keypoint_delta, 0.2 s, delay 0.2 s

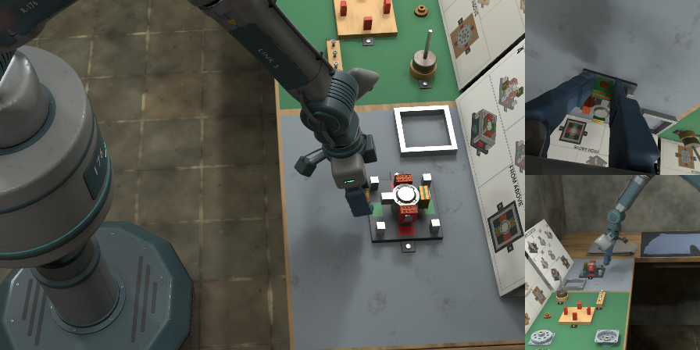R 127 1117 703, 25 97 -2, -3 3 100, 28. Base. Camera 1184, -3 83 55, 100 4 0

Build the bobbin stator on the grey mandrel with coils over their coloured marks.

R517514508496502533497499480 B500500500
